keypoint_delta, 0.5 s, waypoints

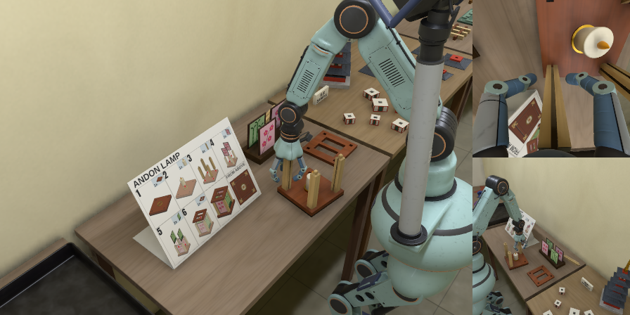R 144 1020 1150, -5 100 -4, 14 -3 -99, 54, tips 0 -35 147, 30 17 146, -30 17 146. Base. Camera 1104, -1 63 77, 100 2 0

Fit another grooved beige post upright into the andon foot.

R500451500502499479497500518t500509499i492496498m508495498 B500501500
